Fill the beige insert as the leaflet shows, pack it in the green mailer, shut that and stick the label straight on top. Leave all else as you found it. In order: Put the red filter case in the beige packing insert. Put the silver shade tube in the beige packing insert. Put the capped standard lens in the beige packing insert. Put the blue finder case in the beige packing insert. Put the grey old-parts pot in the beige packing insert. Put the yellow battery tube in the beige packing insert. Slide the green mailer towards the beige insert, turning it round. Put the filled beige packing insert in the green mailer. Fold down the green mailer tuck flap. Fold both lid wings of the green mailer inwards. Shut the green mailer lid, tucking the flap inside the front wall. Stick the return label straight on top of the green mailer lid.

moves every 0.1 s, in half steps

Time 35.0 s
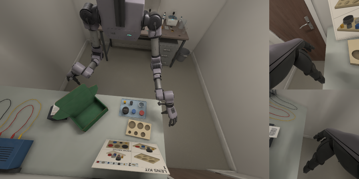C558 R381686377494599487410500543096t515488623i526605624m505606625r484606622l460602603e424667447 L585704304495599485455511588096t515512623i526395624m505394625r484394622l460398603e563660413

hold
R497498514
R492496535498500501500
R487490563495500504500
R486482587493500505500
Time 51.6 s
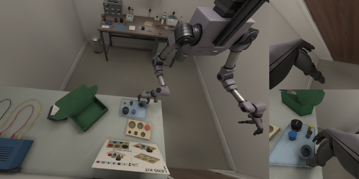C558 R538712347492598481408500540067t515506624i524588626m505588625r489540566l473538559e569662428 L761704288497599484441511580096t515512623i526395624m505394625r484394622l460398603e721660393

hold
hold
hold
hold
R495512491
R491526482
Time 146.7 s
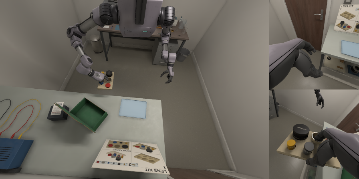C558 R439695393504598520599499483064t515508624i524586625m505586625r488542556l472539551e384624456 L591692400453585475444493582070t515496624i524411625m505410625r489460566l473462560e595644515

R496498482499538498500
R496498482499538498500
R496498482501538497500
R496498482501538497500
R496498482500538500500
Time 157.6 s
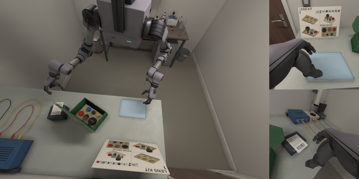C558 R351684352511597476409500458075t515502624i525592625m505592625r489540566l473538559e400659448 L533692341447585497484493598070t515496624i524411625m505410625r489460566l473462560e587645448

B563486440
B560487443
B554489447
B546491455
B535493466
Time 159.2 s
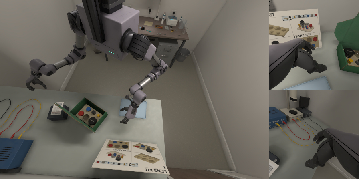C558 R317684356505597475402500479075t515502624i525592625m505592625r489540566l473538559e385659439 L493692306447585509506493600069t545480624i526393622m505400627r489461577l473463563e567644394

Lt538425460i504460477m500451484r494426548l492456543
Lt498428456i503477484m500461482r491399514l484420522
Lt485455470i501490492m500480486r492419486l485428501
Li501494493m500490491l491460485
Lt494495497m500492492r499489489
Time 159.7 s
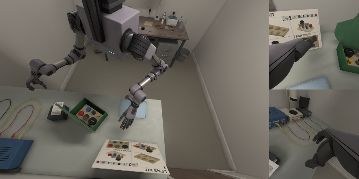C558 R317684356505597475402500479075t515502624i525592625m505592625r489540566l473538559e385659439 L493692306447585509506493600029t560399576i530359600m505351606r480358600l457384591e567644394

Lt495496498m500495495l498493493
Rt517510501i501508499m500503500r500500501 Lm500497497
Rt543532495i502523494m500515500r500499515l500499506
Rt555558479i504540482m500536495r499526547l499507528
Rt538575461i504540476m500554480r494577547l492542544 Lt501500500
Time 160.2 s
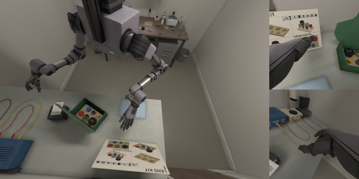C558 R317684356505597475402500479064t567541614i528623615m505618624r489547600l473538577e385659439 L493692306447585509506493600030t556396574i530357597m505346602r480355597l456378585e567644394

Rt503572455i503525482m500544478r492598519l484578524
Rt485548469r493577488l484577497
Ri501506494m500507492 Lt499500500
Rt493506497m500502497r499510491
R504500500500498500500t494504499r499507493l499503496
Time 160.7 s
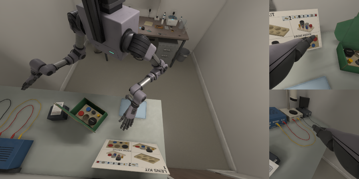C558 R317684356505597475402500479031t560602575i530643597m505653603r480640602l456622586e385659439 L493692306447585509506493600030t557397574i530357597m505346602r480355597l456378585e567644394

R525492497496484500500i500502498m500501499
R548484492490470502500i500501498 Lt497499500
R567480492488456502500 Lt500500501
R579476489485448501500 Lt501500500
R584474490483446500500i500501498 Lt501500500
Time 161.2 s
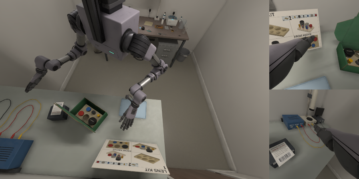C558 R333679354513594469415494447029t555604575i530642599m505653602r480645597l456622585e386657450 L493692306447585509506493600030t557396574i530357597m505346602r480355597l456378585e567644394

R584474490483446500500
R585474487485446499500 Lt501500500
R585472487483446500500
R585474487483446500500
R585474487484444502500 Lt499500500
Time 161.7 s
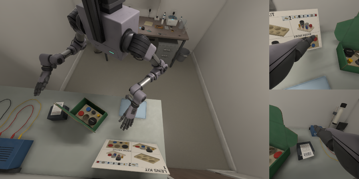C558 R356672350528590466451483415028t555604575i530641600m505653602r480645597l456622585e383651462 L493692306447585509506493600030t558397574i530357597m505346602r480355597l456378585e567644394

R582474486483444500500 Lt498499500
R582474486485446499500
R584472485485446499500 Lt499500500
R584472485483446500500
R584472485483444500500 Lt499500500
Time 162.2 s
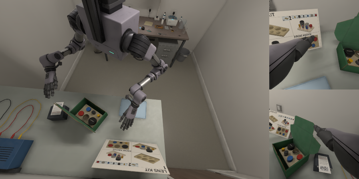C558 R378665346542586471496470405028t555604575i530641600m505653602r480645597l456622585e381650460 L493692306447585509506493600030t556397574i530357597m505346602r480355597l456378585e567645394

R586472485485444501500
R586472478485444501500
R581472472485446499500
R569472451485448499500
R557474425485452501500
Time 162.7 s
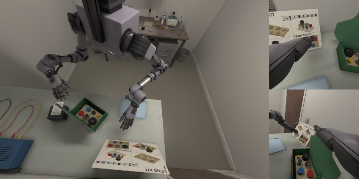C558 R399658338552583482540458419028t555604575i530641600m505653602r480645597l456622585e391662436 L493692306447585508505493600030t555396574i530357597m505346602r480355597l456378585e566645394

R540476402487460500500
R520482394492470501500
R502494399496478501500
R492508411496488501500
R489526438498496501500
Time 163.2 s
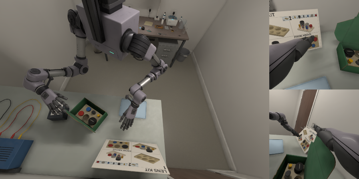C558 R401657312555583489557453433028t555604575i530641600m505653602r480645597l456622585e401660396 L493692306447585508505494600030t555396574i530357597m505346602r480355597l456378585e566645394

R491538465
R496546489
R501542502
R508530514
R513516523
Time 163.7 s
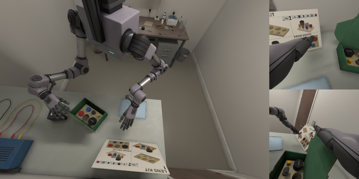C558 R402666311555583489557453432028t555604575i530641600m505653602r480645597l456622585e403659394 L493692306447585509506493600030t555396574i530357597m505346602r480355597l456378585e567644394

R517514528
R517518528
R517526528
R517534528
R518542530i500502497
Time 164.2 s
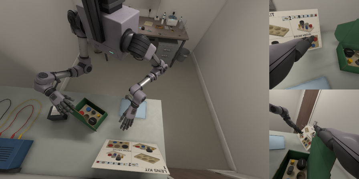C558 R405668317553584487558453434028t555604575i530641600m505653602r480645597l456622585e407662401 L493692306447585509506493600030t555396574i530357597m505346602r480355597l456378585e567644394

R519554533505500496500
R521564533499500498500i500503496
R515554524488500502500
R508548510473500512500
R499546498461500521500i500503496
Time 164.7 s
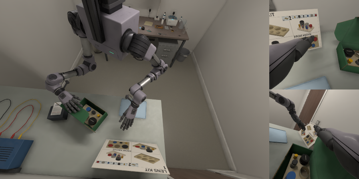C558 R408681322546585475562449441029t555604575i530640601m505654601r480645597l456622585e414666410 L493692306447585509506493600030t555396574i530357597m505346602r480355597l456378585e567645394

R494544489454500526500
R490542485452500526500i500503495
R488540479452500526500i500504495m500498502
R484538474452500526500
R482534470452500526500i500503497
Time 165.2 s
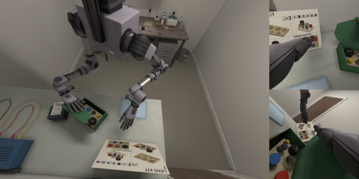C558 R404691315525576440577447464029t555604575i530642599m505653602r480645597l456622585e417667417 L493692306447585509506493600030t555396574i530357597m505346602r480355597l456378585e567644394

R481530467452500526500i500502497
R478526463451500529500
R478522465454502526500
R485514478470502518500m500499501
hold
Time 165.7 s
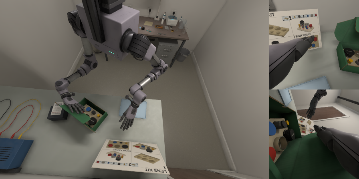C558 R399694307510555417587455480030t555604575i530644596m505653602r480645597l456622585e414667417 L493692306447585509506493600030t555396574i530357597m505346602r480355597l456378585e567645394

Ri500500501
Rm500499502
R499504498498500501500
R493506488486498508500
R488508479475498514500m500499501
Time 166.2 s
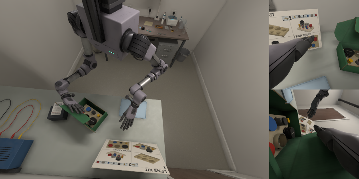C558 R398695306509550414589457484030t555604575i530643597m505653602r480645597l456622585e413666417 L493692306447585509506493600030t555396574i530357597m505346602r480355597l456378585e567644394

R489508483478500510500
hold
R499502498498500501500m500499501
hold
hold
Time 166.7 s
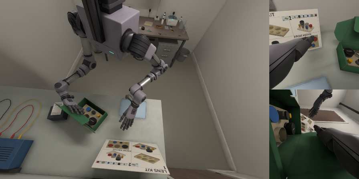C558 R397695304507544410590460487030t555604575i530643597m505653602r480645597l456622585e412666416 L493692306447585509506493600030t555396574i530357597m505346602r480355597l456378585e567645394

R508480514 L495498498501502504500
R511458528501500497500 L490496495503502507500
R497448542508504486500 L485494493504504511500
R474448550514506474500 L480494493504504516500
R457454555518508461500m500500499 L478494491504504518500
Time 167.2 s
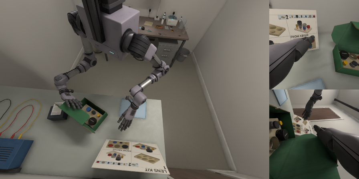C558 R395684313510549413584449481029t555604575i530643597m505653603r480645597l456622585e411667425 L489691305440579513509491599030t555396574i530357597m505346602r480355597l456378585e569644390

R449464553521510454500 L475494490504504518500
R454474547524510450500m500501499 L474492488504506518500
R466482541526510450500 L475492490504506518500
R479488536526512450500 L477492489505506519500
R488492530524512450500 L474492488505506519500
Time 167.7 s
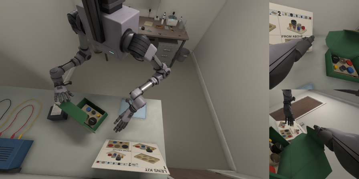C558 R387679325526559424551425459030t555604575i530643597m505654602r480645597l456622585e396663440 L482688302428567520516488598030t555396574i530357597m505346602r480355597l456378585e570645383

R495496527524510450500 L476492488507506519500
R495496527524510450500 L474492488506504517500
R496498529526512450500 L475494490504504518500
R494498530525512452500 L473492491505506519500
R496498529525510452500 L477492489505506519500
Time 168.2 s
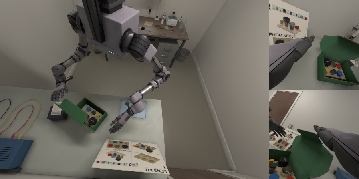C558 R386678333547558434510422438030t555604575i530643597m505654602r480645597l456622585e393659451 L475686300419552527524486596030t555396574i530357597m505346602r480355597l456378585e570647376

R496500529524510450500 L474492488505506519500
R496500529524512450500 L473494491507506519500
R495500527525512452500 L474494488506504517500
R498500529525510452500 L474492488504504518500
R496500529524510450500 L475494490504506518500
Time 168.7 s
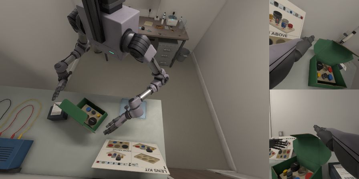C558 R386678341565547440471443424030t555604575i530643597m505654602r480645597l456622585e391655460 L467683297413536534531486594030t555396574i530357597m505346602r480355597l456378585e567650370

R496500529526510450500 L475494490505506519500
R495500526527510452500 L474494488505506519500
R492502518525512452500 L475494490506506517500
R488506509525512452500 L475494490506506515500
R486510497526510450500 L478494491504504516500
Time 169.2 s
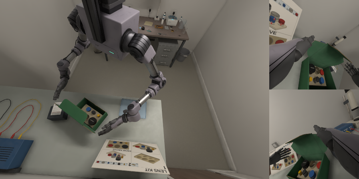C558 R384678346576528441444481419030t555604575i530643597m505654602r480645597l456622585e390651467 L460681295411520540538487591030t555396574i530357597m505346602r480355597l456378585e562653364

R480510486524510450500 L480494493503504514500
R479510478522510456500 L486496492504502511500
R481512477519510465500 L489496493503502507500
R488508485511506479500 L495498498501502504500
hold
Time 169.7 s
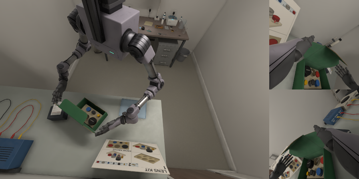C558 R380680342578512439438512423030t555604575i530643597m505654602r480645597l456622585e393655462 L457680294410512542541488590030t555396574i530357597m505346602r480355597l456378585e558655361

R500500500 L500500500
hold
hold
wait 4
R501500502
hold
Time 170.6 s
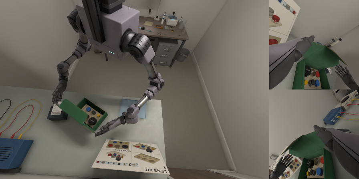C558 R380680342578512439438512423030t555604575i530643597m505654602r480645597l456622585e393655462 L457680294410512542541488590030t555396574i530357597m505346602r480355597l456378585e558655361

hold
hold
R511502472500518500500 L471502498500482500500
R523502447500536500500 L445502495500464500500
R526498439500542500500 L436500494500456500500
R525498441500542500500 L440498495500458500500
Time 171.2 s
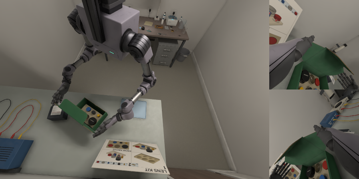C558 R383680333565512425424512436030t555604575i530643597m505654602r480645597l456622585e414662454 L448680292404512524522488597030t555396574i530357597m505346602r480355597l456378585e542662375

R523498464500526500500 L459498505500474500500
R525498493500510500500 L483500517
R523500515 L500500528
R524500525 L511500534
R528500528i500497503 L512500538i500500501
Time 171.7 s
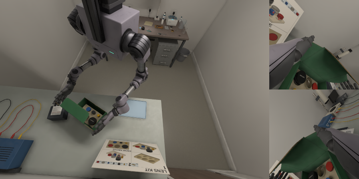C558 R388680331555512417417512446030t555604575i530644596m505654602r480645597l456622585e431663450 L444680297402513512511488599030t555396574i530357596m505346602r480355596l456378585e530663389

R531500527i500497503 L508500540r500501501
R534500523500496500500i500497502 L503500542500502500500
R540500521500494500500i500498501r500498503 L500500545500506500500i500502502
R545500517500488500500r500497504 L494500547501512502500
R545500513500484500500i500499501m500498502r500497503 L492500546501516502500i500503503m500501502r500502503
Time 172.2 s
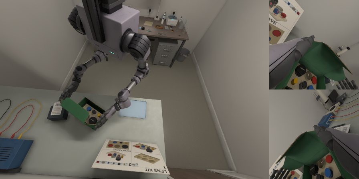C558 R398680337557513419418512445031t555604575i530644595m505654601r480647595l456622585e439660455 L446680308402513514512488598031t555396574i531354594m505346601r480354595l456378585e532660398

R543500512500478500500i500498503r500496504 L491500544500522500500i499504504r500502503
R538500511499474498500 L493500539500526500500i499504505r500503504
R531500510499474498500i500498503 L492500531500526500500m500501501
R527500505500474500500m500501500 L489500528500526500500i500504504m500499499r500501501
R526500496500478500500i500497503 L484500521500522500500i500503504m500501500r500499499
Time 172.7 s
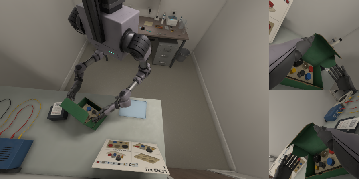C558 R408680341572513431430512430030t555604575i530644596m505654601r480643599l456622585e436659458 L444680318406513533532488594029t555396574i530357597m505347602r480357599l456378585e536659397

R522498490500482500500i500498503r500501499 L480498514501518502500m500500499
R514498491i500498503m500499500 L486498508i500502502
R503500497m500498502 L498500501m500502501
R483500511i500499501r500501499 L520500490m500502502
R462500523500496500500i500501499m500499500 L538500477500502500500i500500499m500502502
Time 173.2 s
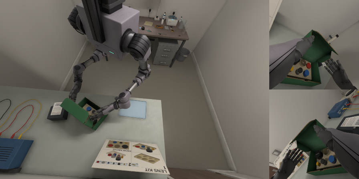C558 R409680340576513437435513425028t555604575i530641599m505653603r480644598l456622585e433660457 L443679319409512540539488591028t555396574i530359599m505347601r480355598l456378585e537660393

R442500534i500502498 L556500466500504500500i500500501m500501502
R433500538m500501498 L566500458499504498500i500500501m500500501
R426500536499494503500m500502496 L569500451497506497500i500500501
R423500527500490506500 L561500445494510496500i500499498
R416496499500480517500 L539498428486520492500i500498497
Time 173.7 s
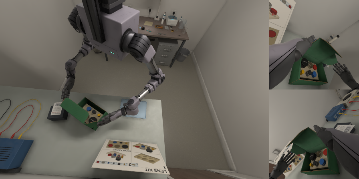C558 R392680350579515441439511421028t555604575i530643597m505651606r480645597l456622585e401652471 L459680308412515544543489590029t555396574i530359599m505347602r480355598l456378585e563652371

R415494472501468525500 L518494412478530487500
R416492453500464530500 L498492404473536485500
R421494449502462533500 L491494407470538483500m500500499
R436494449502462533500 L484494418472538483500
R447494445503460535500 L477494427471538481500
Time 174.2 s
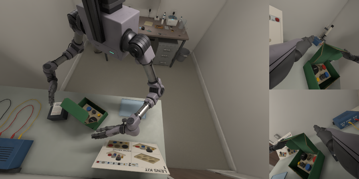C558 R371679340587538468466499406028t555604575i530643597m505651605r480645597l456622585e378653449 L460679286433538563569501573029t555396574i530357597m505347602r480355598l456378585e553654342

R467494440502462533500 L463494441471538481500
R481496439502462533500 L455496455470538483500
R492496445501466532500 L455496466473534485500
R497496452501472525500 L460496474478528487500
R501498474501484515500 L476498488488516492500
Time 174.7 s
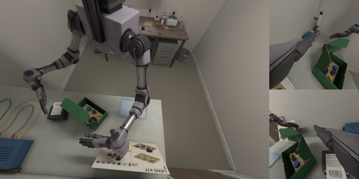C558 R365679327579562496498496400028t555604575i530643597m505651605r480645597l456622585e376655417 L451679274461562568588505547029t555396574i530357597m505347602r480355598l456378585e526655325

R501500491
hold
hold
Lt501500500
Lt511508505i499504506m500502503
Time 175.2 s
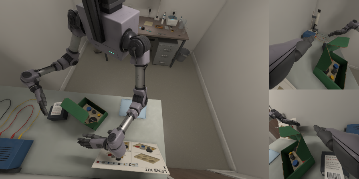C558 R365679326577564498501496400028t555604575i530643597m505651605r480645597l456622585e377655415 L450679274463564568590504544029t555396574i530357597m505347602r480355598l456378585e523655324

Lt523533521i498515515m500513512r501506505l500502502
Lt514562538i497524520m500525517r502516514l501506507
Lt480586545i496531521m500534517r503530520l502510510
Lt442587530m500529512r503527517l504516514
Lt449557513i498514507m500521506r502521510l503512510
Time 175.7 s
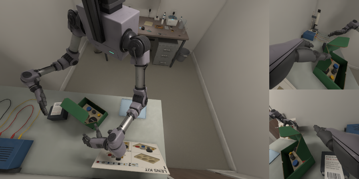C558 R366679326577564498501496400028t555604575i530643597m505651605r480645597l456622585e377655415 L450679274463564568590504544082t552482624i527388622m505382622r483382618l458388596e523655324

Lt465531499m500512503r501511504
Ll501504503
Lt493505499l501504502
Rt501500500i500501499m500502498 Li500501500
Rt514488507i499495506m500497503r500499501
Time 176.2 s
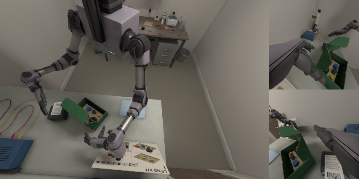C558 R366679326577564498501496400029t556604575i530643597m505651605r480645597l456622585e377655415 L450679274463564568590504544096t516513623i526394624m505393625r484393622l460398603e523655324

Rt523461524i498482516m500484511r501492508l500498503 Ll500501501
Rt509432541i497473522m500468518r502484513l501496506
Rt471412544i497474518m500466515r503472520l503488512
Rt441418527m500472508r503470516l504482515 Ll500499500
Rt451452510i499487506r502479510
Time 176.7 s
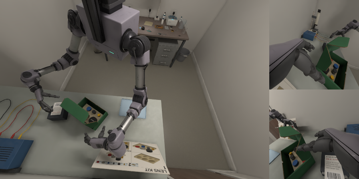C558 R366679326577564498501496400085t547514625i527614621m505613624r483618618l459609599e377655415 L450679274463564568590504544096t515512623i526395624m505393625r484393622l461399604e523655324

Rt474474498m500493501r501489504l501493505
Rt488490497
Ri500498501
hold
hold
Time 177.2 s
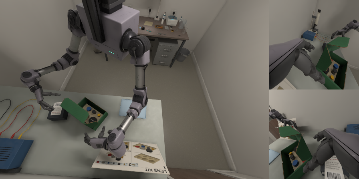C558 R366679326577564498501496400096t515488623i526606624m505607625r484607622l460602603e377655415 L450679274463564568590504544096t515512623i526395624m505393625r484393622l461399604e523655324

hold
hold
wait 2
R511498483506500498500t500506502i500499501m500498500r500498500 L480498499505502496500t500494501i499506501m500502500r500502500l500502501
R520496469511500494500t500510501i500495501m500495500r500495500l501497502 L463496499512502493500t500491501i499509501m500505500r500505500l501504502
R525496465511502494500t500513501i499492501m500492500r501492500l501495503 L458494503511500494500t500488501i499511501m500508500r501508500l501506503
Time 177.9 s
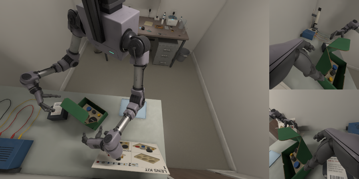C558 R368678321579561501501501400092t515495625i526602625m505603625r484603622l461600604e378655410 L445678274466561572590499544091t515505624i525402625m505397625r484397622l461403606e518655323

R531498474t500512500i499491501m500490500r501490500l502492504 L463498514t500489500i499511500m500510500r501510500l502507503
R534500483502500499500t500510500i499490500m500489500r501489500l502492504 L468500523501500497500t500489500i499511500m500511500r501511500l502508503
R535500485t500510500i499490500m500489500r501489500l502492503 L470500522t500489500i499511500m500511500r501511500l502510502
R532500488t500506500i499489500m500489500r501489500l502491502 L474498522i499506500m500511500r501511500l502508501
R529500493t500506500i499490500m500489500r501494500l502492501 L482498522t500494500i500505500m500511500r501506500l501505500
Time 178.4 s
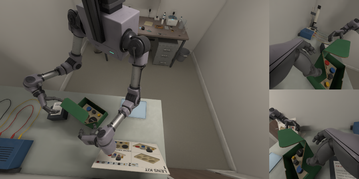C558 R377678317579561502500503400061t515510624i524586626m505586625r486586622l464586609e385657405 L437678280467561572590497544060t515490624i524417625m505414625r486414622l464417609e511657327

R526498496t500510499i500497500m500499500r500496500 L484500521t500490500i500504500m500501500r500505500l501503500
R526498496t500501500m500499500r500499500l500499500 L486500520t499500500i500501500m500501500r500501500l500501500
R525498497t500501500i500498500m500498500r500496500l500498500 L487500522t500499500i500501500m500502500r500504500l500501500
R525500499t501506500i500494500 L488498524499500503500t500502500
R524500502498500501500t502518497i499489499m500494499 L489498521497500503500
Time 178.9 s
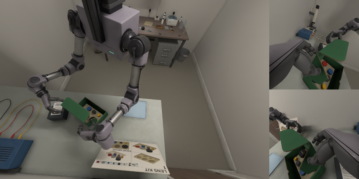C558 R383678316579561502500502400051t515515624i523580626m505581625r486582622l465582609e391660405 L434678285466561572590499544054t514487624i524419625m505418625r486418622l465419609e509659332

R524500502494500502500t502522497i499489499m500494499 L491500521497500503500
R523502504491500504500t500495500i500503500m500501500 L494504524493500505500t501501500
R523506511488500507500t500486502m500502501 L499506526488500507500t502501500
R524512523481500511500t501483501i501508500 L509512531481500511500t502499500
R523516532474500516500t501489500i500503500m500501500 L516516532474500516500
